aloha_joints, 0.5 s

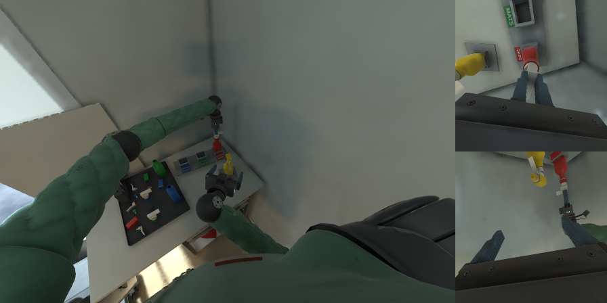R joints -7 13 -44 140 -63 -96 54, 491 -133 348, 77 -52 -36, 56 83 0, 110. L joints 70 2 -85 59 70 -83 -47, 889 -172 232, 0 0 -100, 97 -25 0, 15. Torso joints 945. Base. Camera 138 -25 901, 63 -19 -75, -29 -96 0
[1.227, 0.040, -1.482, 1.036, 1.227, -1.453, -0.822, 0.13, -0.116, 0.225, -0.763, 2.441, -1.105, -1.674, 0.945, 1.00, 0.945, 0.000, 0.000, 0.000]

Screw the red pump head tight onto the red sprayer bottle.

[1.243, 0.036, -1.534, 1.020, 1.270, -1.418, -1.493, 0.09, -0.116, 0.225, -0.762, 2.439, -1.104, -1.673, 0.946, 1.00, 0.945, 0.000, 0.000, 0.000]
